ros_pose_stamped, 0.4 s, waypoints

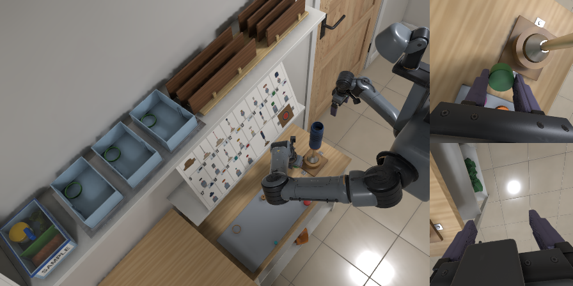R 451 -268 123, 0 0 -100, 0 -100 0, 94. L 445 107 80, 0 -34 -94, -96 -25 9, 43. Base. Camera -17 803 1694, 45 -28 -85, -72 -67 -16
right_pose: {position: {x: 0.4509, y: -0.2679, z: 0.1229}, orientation: {x: -1.000, y: 0.000, z: 0.000, w: 0.000}}
right_gripper: {position: 0.0940}
left_pose: {position: {x: 0.4450, y: 0.1075, z: 0.0802}, orientation: {x: 0.784, y: -0.596, z: 0.105, w: 0.139}}
left_gripper: {position: 0.0426}
base: {forward: 0.0000, left: 0.0000, turn_left: 0.000}

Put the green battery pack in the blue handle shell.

right_pose: {position: {x: 0.4510, y: -0.2679, z: 0.1229}, orientation: {x: -1.000, y: 0.000, z: 0.000, w: 0.000}}
left_pose: {position: {x: 0.4416, y: 0.1035, z: 0.2347}, orientation: {x: 0.693, y: -0.712, z: 0.068, w: 0.091}}
left_gripper: {position: 0.0326}
